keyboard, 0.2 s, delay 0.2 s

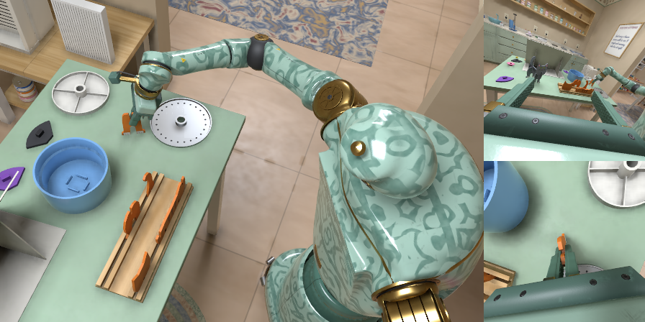R -210 1049 795, -36 93 -8, -21 0 98, 5. L 176 824 41, -84 7 54, 53 -13 84, 110. Base. Camera 1112, 7 84 54, 100 -9 0

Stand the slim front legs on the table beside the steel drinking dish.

R> d1 z30
